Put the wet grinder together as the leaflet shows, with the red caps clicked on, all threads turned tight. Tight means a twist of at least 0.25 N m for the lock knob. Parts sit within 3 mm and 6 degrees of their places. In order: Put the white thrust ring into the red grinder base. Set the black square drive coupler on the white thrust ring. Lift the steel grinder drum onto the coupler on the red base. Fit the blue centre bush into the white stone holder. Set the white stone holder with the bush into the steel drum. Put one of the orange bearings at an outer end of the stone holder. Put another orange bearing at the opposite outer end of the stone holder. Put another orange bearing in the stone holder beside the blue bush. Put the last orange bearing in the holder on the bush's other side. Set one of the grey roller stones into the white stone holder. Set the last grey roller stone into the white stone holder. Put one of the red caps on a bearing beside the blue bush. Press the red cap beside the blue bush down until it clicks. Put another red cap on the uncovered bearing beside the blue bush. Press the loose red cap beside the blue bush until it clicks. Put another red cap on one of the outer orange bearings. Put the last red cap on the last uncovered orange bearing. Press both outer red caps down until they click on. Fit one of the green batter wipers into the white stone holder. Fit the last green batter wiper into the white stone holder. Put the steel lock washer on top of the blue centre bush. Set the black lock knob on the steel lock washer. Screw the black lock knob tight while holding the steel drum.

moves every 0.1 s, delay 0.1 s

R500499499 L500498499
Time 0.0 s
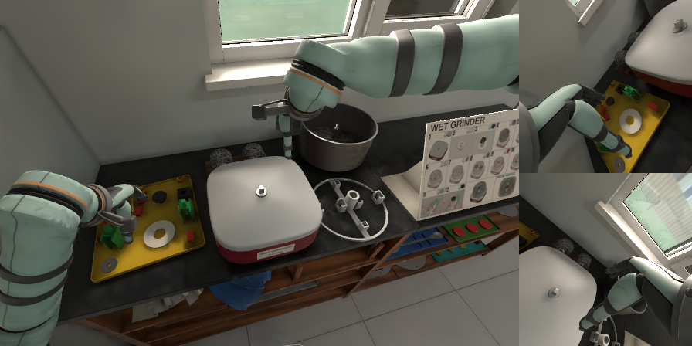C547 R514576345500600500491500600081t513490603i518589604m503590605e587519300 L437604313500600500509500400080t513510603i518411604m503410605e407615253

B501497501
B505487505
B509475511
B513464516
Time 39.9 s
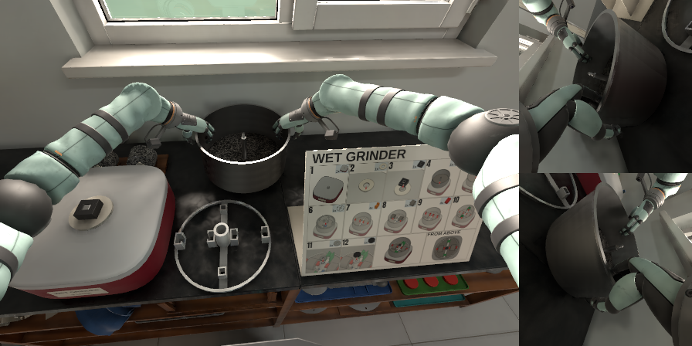C550 R523612382503594534400500508028t513519604i518559605m503560605e581553306 L458613376491594533404500474028t512481605i518441605m504440605e413572289

R500500498t500505500i500496500m500496500 Lt500494500i500505500m500505500
Rt500504500i500496500m500496500 Lt500494500i500505500m500505500
Rt500504500i500496500m500496500 Li500505500m500505500
Rt500504500i500496500m500496500 Lt500495500i500505500m500505500
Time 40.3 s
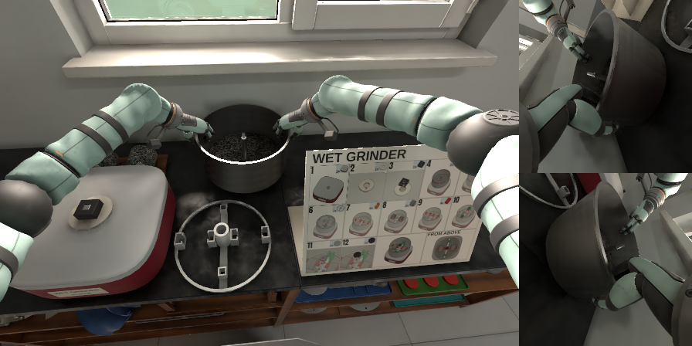C550 R523613382503594534400500508018t513524604i518555605m504555605e581553306 L458613375491594533404500474015t513475605i518446605m504446605e413572289

Rt500504500i500496500m500496500 Lt500494500i500506500m500505500
Rt500504500i500496500m500496500 Lt500494500i500506500m500505500
Rt500504500i500496500m500496500 Lt500500499i500506500m500505500
Rt500504500i500495500m500495500 Li500506500m500505500
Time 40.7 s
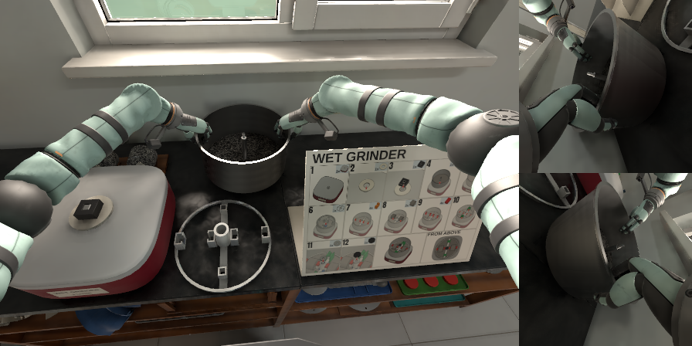C550 R523613382503594534400500508009t513529605i518550605m504550605e581553306 L458613375491594533404500474005t513470605i518453606m504452605e413572289

Rt500505500i500495500m500495500 Lt501487496i499506497m500503498
Rt500499500i500495500m500501500 L500499499t504468485i498517490m500508494
Rt501509497i500494498m500496498 Lt506460478i498521486m500511493
Rt503528486i499484491m501490494 Lt506461476i498522486m501512493
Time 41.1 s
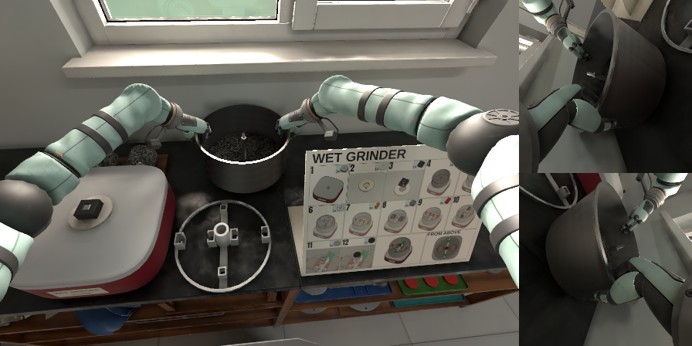C550 R523613382503594534400500508003t513531605i518545606m503548606e581553306 L458613376491594533404500474000t513468605i518458605m504454605e413572289

R501495499t507541472i498475483m501484491 L501493499t507459472i498524484m502515492
R501487499t506538475i498477485m501486492 L501486499t508456467i498527481m502517490
R500475499t505535478i499479487m500486493e498486501 L501475499t508455465i497529480
R500462497t507538473i498476485m502484491e499479500 L501462497m501518489
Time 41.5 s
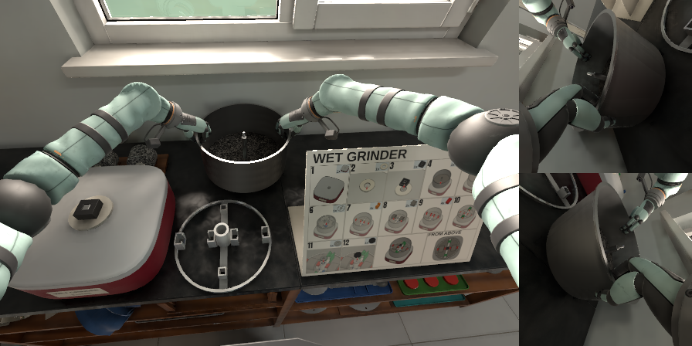C550 R523612381503594534400500508000t513534604i517543604m502547605e582552305 L458612375491594533403500474000t512467604i517457605m503454605e413572288

R500450492t508542469i498474483m503482490e500479500 L501450492
R499446491t507543466i498473481m500483490e498479500 L501446492
R499453488e499479499 L501453488
R501466481e507482496 L502466481
